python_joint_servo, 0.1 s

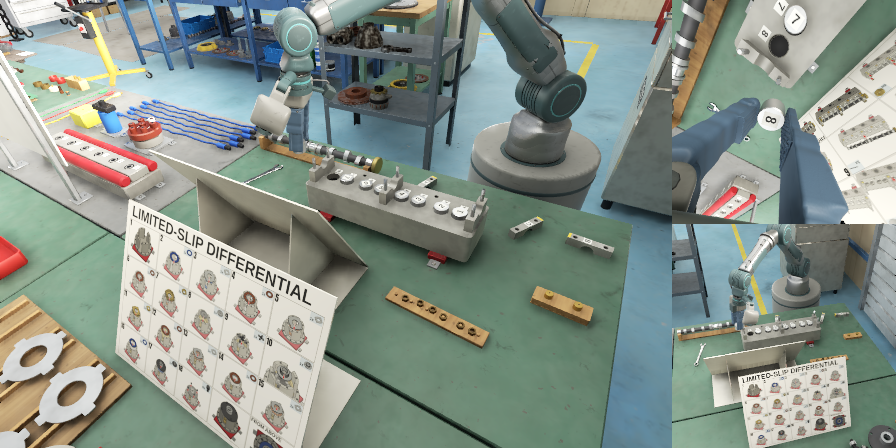R joints 40 36 71 -3 67 28, 535 -445 191, 5 -11 -99, 92 38 0, 31. Torso joints 83. Base. Camera 1151 114 633, -61 -46 -64, -56 83 -7
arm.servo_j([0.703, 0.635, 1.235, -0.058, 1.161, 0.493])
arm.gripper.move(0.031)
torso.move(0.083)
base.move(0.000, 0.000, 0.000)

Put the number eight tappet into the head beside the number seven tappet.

arm.servo_j([0.682, 0.527, 1.363, -0.085, 1.158, 0.747])
arm.gripper.move(0.023)
